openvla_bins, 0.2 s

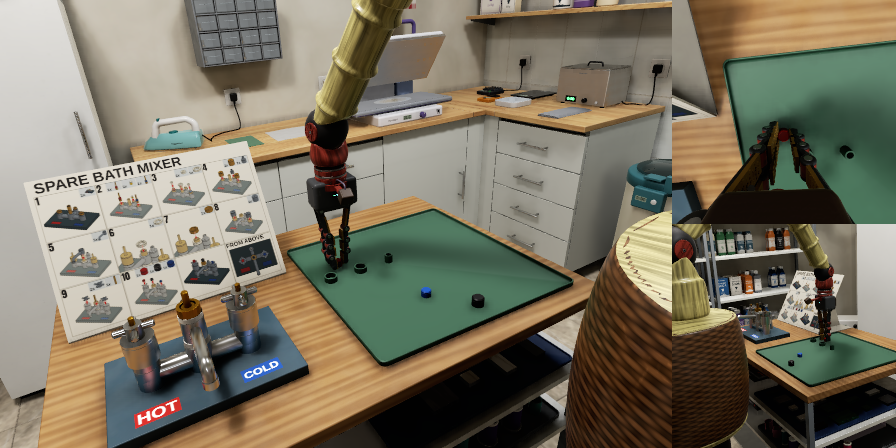R 3 68 928, 7 90 43, 92 -23 32, 17. Base. Camera 486, -7 -90 -42

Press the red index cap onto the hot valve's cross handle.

122 120 117 128 126 127 14 128 128 128
